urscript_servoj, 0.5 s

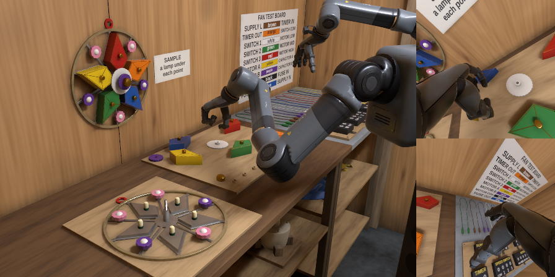R joints 97 38 -68 80 -112 83 -117, 604 54 283, 0 0 -100, 100 0 0, 96, tips 17 -13 122, 29 106 123, 6 107 125, -18 107 121. L joints -4 45 7 123 16 -92 56, 489 468 111, 4 1 -100, -71 -70 -4, 15, tips 17 -24 108, 26 -67 109, 6 -44 75, -13 -40 66. Torso joints 614. Base. Camera -774 894 586, 89 -28 -36, -30 -95 0
servoj([1.6965, 0.6692, -1.1912, 1.3955, -1.9493, 1.4407, -2.0501]) # right
rq_move(0) # right
set_thumb([0.017, -0.013, 0.122]) # right
set_index([0.029, 0.106, 0.123]) # right
set_middle([0.006, 0.107, 0.125]) # right
set_ring([-0.018, 0.107, 0.121]) # right
servoj([-0.0737, 0.7779, 0.1210, 2.1393, 0.2842, -1.5986, 0.9726]) # left
rq_move(216) # left
set_thumb([0.017, -0.024, 0.108]) # left
set_index([0.026, -0.067, 0.109]) # left
set_middle([0.006, -0.044, 0.075]) # left
set_ring([-0.013, -0.040, 0.066]) # left
set_torso([0.614])
set_base([0.000, 0.000, 0.0000])

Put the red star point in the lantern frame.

servoj([1.6958, 0.6700, -1.1908, 1.3957, -1.9483, 1.4404, -2.0507]) # right
servoj([0.4150, 0.6560, -0.2263, 1.7563, 0.0896, -1.8287, 1.3046]) # left
rq_move(234) # left
set_thumb([0.017, -0.028, 0.107]) # left
set_index([0.025, -0.063, 0.108]) # left
set_middle([0.006, -0.044, 0.073]) # left
